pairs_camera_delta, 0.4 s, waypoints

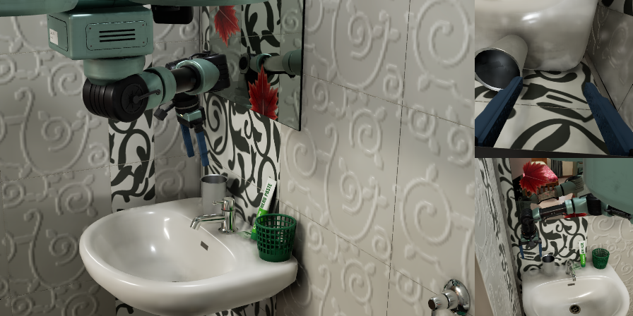R -107 -3 2126, 17 91 39, -48 -27 84, 80. Camera 1633, 1 -95 -30

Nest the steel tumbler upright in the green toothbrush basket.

position x=+38 y=+28 z=-68
